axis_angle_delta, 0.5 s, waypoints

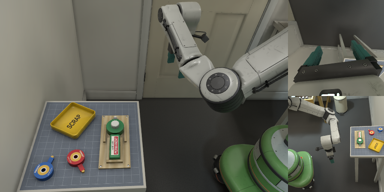R 566 -333 123, 0 0 -100, 0 100 0, 94. Base. Camera 988 331 674, -29 -67 -68, -94 33 8

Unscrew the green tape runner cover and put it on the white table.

position: 0.1 0.0 -0.1; rotation: 0.53 0.81 0.27 0.1
base: 6.3 -3.0 0.0
